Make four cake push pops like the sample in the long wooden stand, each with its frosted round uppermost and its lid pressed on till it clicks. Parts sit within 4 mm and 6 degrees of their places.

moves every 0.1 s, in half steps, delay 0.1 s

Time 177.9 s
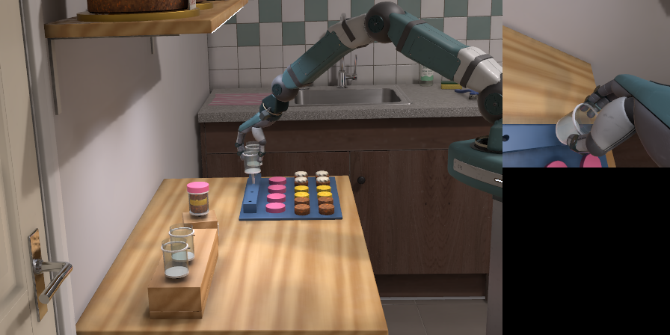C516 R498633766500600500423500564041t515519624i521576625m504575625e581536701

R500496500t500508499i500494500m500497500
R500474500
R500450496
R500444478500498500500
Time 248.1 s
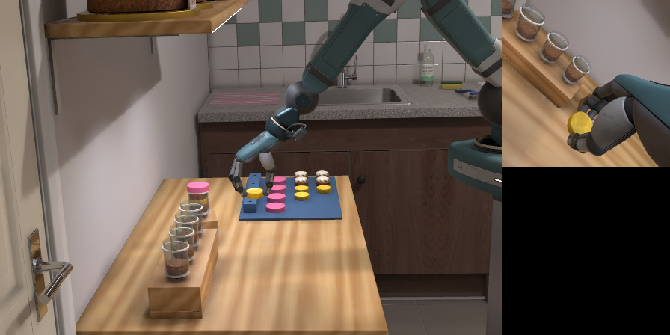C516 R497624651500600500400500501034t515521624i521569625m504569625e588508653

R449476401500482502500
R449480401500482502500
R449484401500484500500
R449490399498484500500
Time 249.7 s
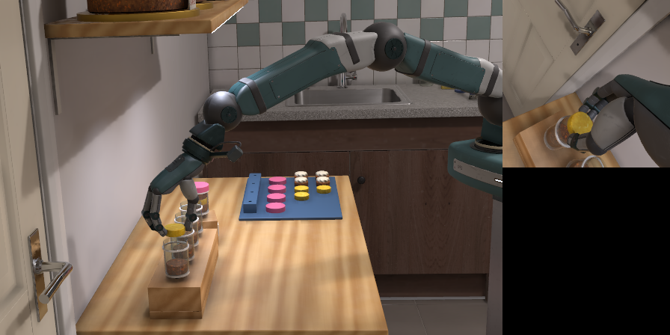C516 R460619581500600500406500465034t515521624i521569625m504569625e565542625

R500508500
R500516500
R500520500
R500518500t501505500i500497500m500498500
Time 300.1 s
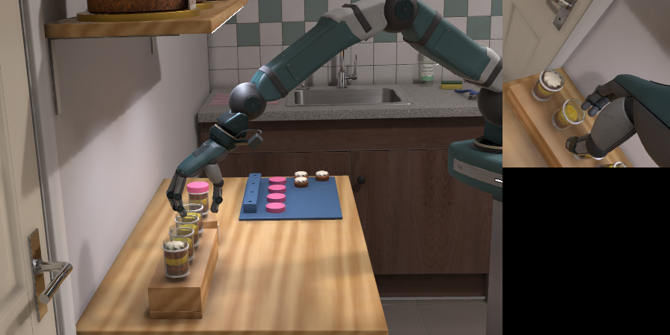C516 R472618608500600500403499477048t515515624i521579625m504579625e573525635

R545500605500516498500
R543500605500516498500
R543500605502516498500
R544502607500518498500
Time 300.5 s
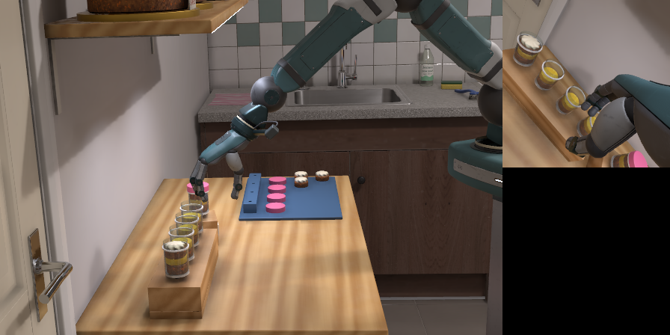C516 R481618630499600500401499489048t515515624i521579625m504579625e580515645

R544508607500520498500
R543512605500518500500
R545516605502518500500
R545518605500520498500
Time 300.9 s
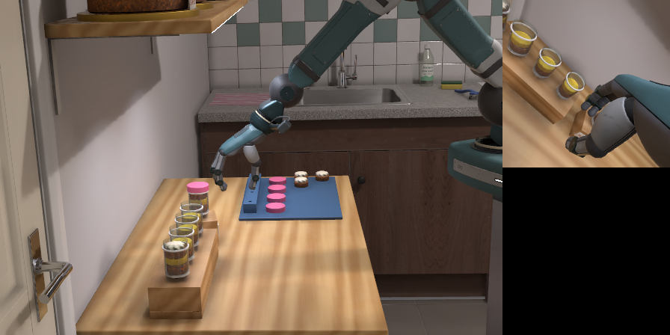C516 R491620653500600500400500503048t515515624i521579625m504579625e586510653

R545518605500522498500
R543518605500522500500
R546518607502522500500
R546518607502522500500
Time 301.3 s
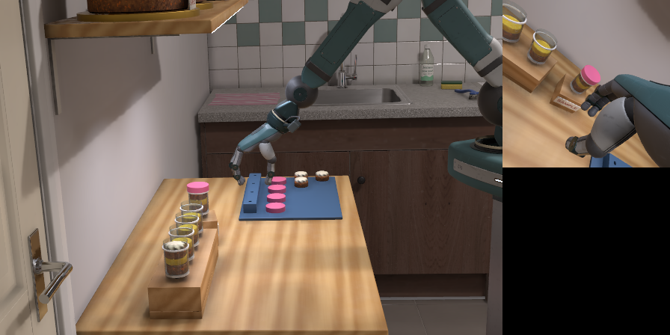C516 R500624675500600499402500520048t515515624i521579625m504579625e589508661

R545518605500522500500
R546520607500522498500
R548520607500522498500
R547518605500524500500
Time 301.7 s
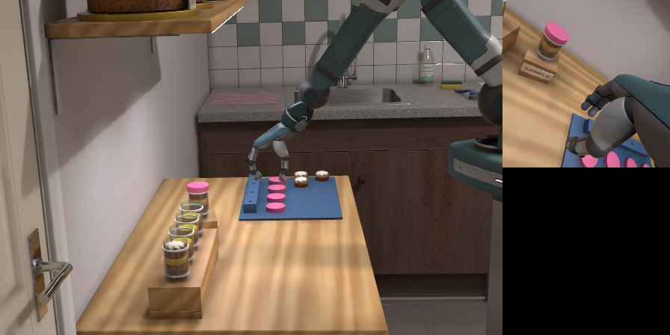C516 R510628697500600500407500536048t515515624i521579625m504579625e591508669

R547518605500524500500
R548518607502522500500
R548518607502522500500
R547518605500522500500
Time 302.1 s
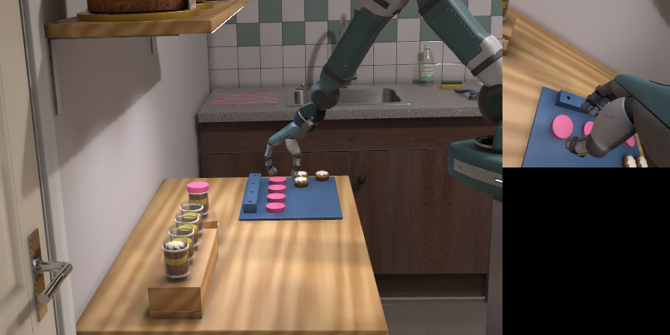C516 R519632720500600500415500552048t515515624i521579625m504579625e593510679

R547518605500522500500
R547518605502522500500
R547518605502522500500
R547518605500522500500
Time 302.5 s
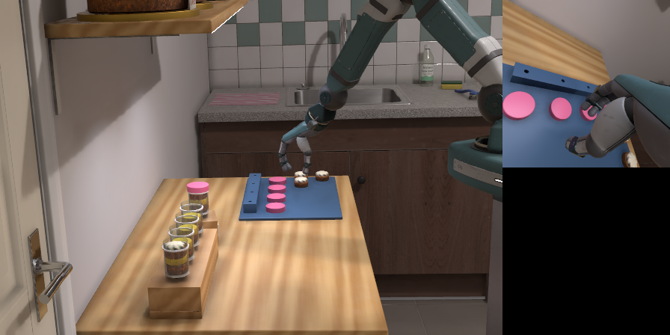C516 R529636742500600500425500566048t515515624i521579625m504579625e594514689

R549518605500520500500
R549518605502520500500
R547518603502518500500
R547520603502518500500
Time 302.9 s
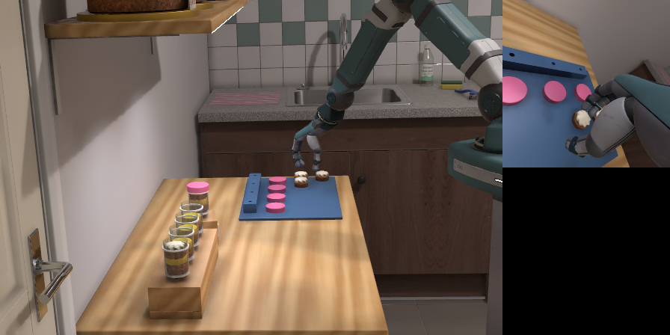C516 R539640765500600499436500577048t515515624i521579625m504579625e597520700

R547520601502518500500
R545520595500516500500
R537524573500512500500
R525528550502508500500
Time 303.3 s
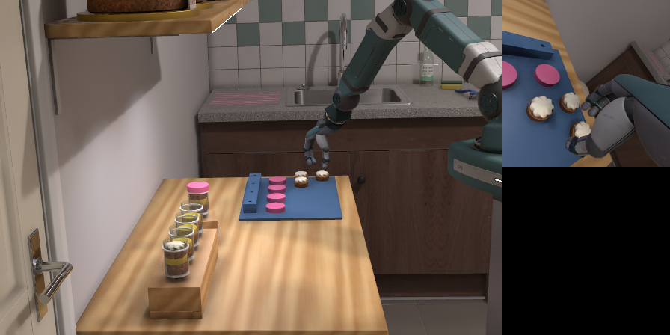C516 R548645786500600499446501584048t515515624i521579625m504579625e600528711

R514518526
hold
hold
hold
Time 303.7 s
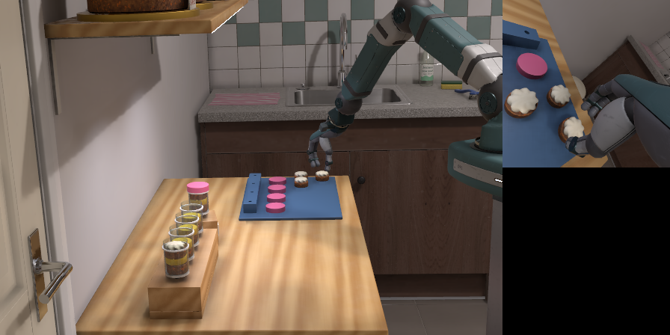C516 R550648791500600500448500586048t515515624i521579625m504579625e600533715

R500502500
R500504500
R500508500
R500510500
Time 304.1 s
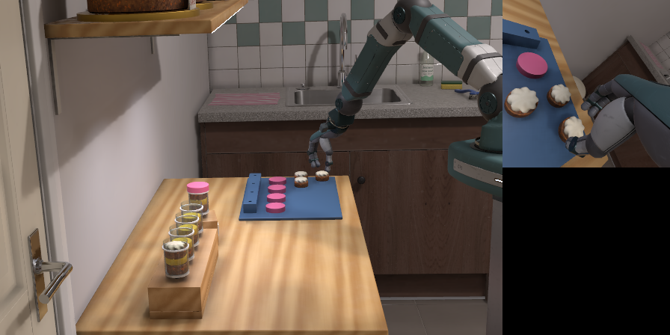C516 R550649791500600500448500585048t515515624i521579625m504579625e600533715

R500510500
R500510500
R500510500
R500510500
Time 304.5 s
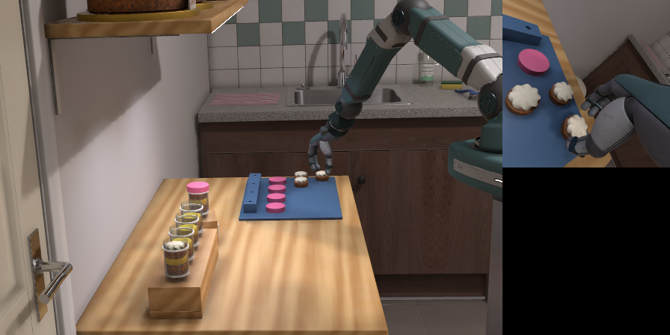C516 R550651791500600500448500585048t515515624i521579625m504579625e600535716

R500508500
R500508500
R500510500
R500510500
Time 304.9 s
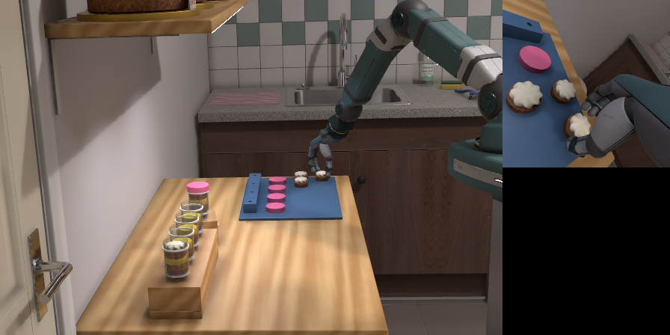C516 R550653791500600500448500585048t515515624i521579625m504579625e599536716

R500510500
R500510500
R500508500
R500504500
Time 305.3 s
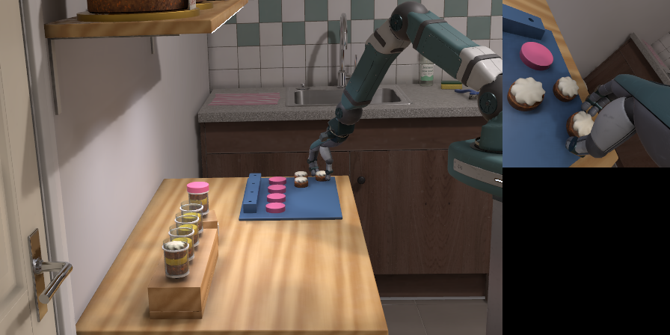C516 R550655791500600500448500585048t515515624i521579625m504579625e599538717

hold
Rt500506500i500494500m500495500
Ri500490500m500490500
Ri500495500m500496500
Rt500503500i500496500m500496500
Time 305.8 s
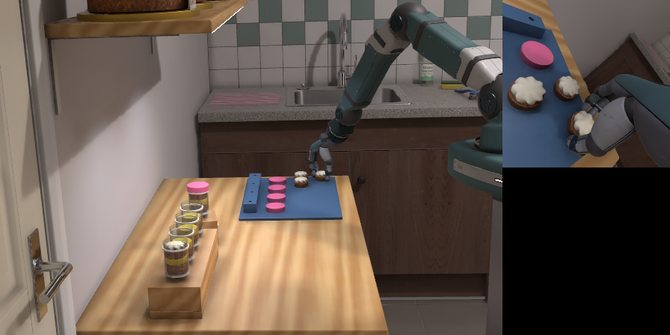C516 R550656791500600500448500585040t515519624i521574625m504574625e599538717

Rt500501500i501500500m500501500
Rt500504500i500497500m500498500
Rt500505500i500497500
Ri500496500
Rt500505499i500496499m500497499
Rt500506499i500495499
Rm501497500
R498496498
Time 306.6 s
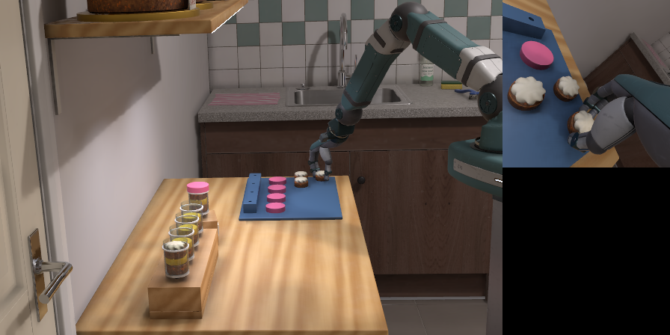C516 R550656791500600500448500585034t515522624i521570625m504571625e599538717

R496472494t501506499
R494448486500498500500t501507499m500497499
R481442458500492500500i500496499
R467448430500488500500
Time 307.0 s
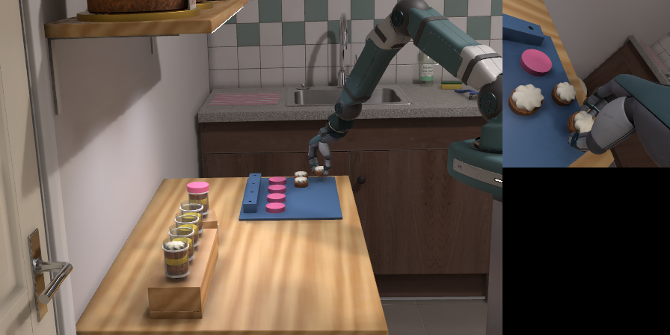C516 R549650789500600500448500585032t515522624i521570625m505570625e600534715

R457462413500486500500
R453474403498484500500
R451480401498482500500
R451482399500480500500
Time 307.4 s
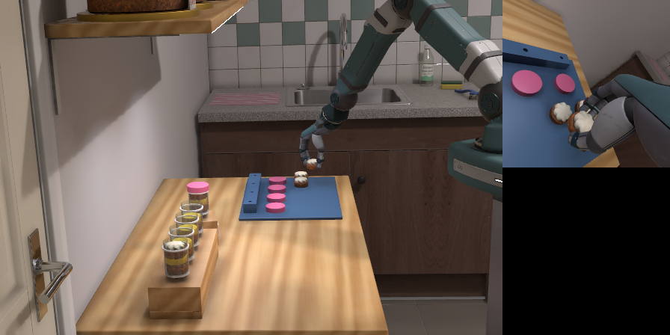C516 R541641772500600500439500579031t515523624i521569625m504569625e598523704

R451482399500480500500
R449480399498480500500
R449482397498480498500
R449482397498478500500
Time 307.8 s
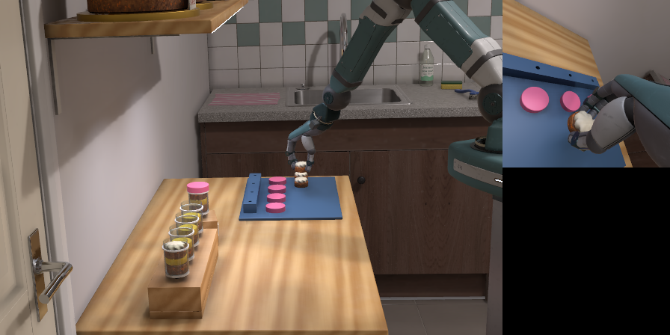C516 R531637750500600500428500569031t516523624i521569625m504569625e595516694

R449480397500478500500
R449480397500478500500
R449482397498478500500
R449482397498478500500
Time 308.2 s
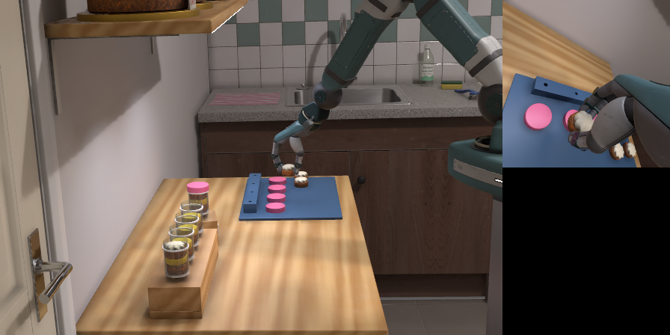C516 R521633728500600500417500556030t516524624i521569625m504569625e593512683

R451482397500478500500
R451480395500476500500
R451480397500478500500
R449482395498478500500
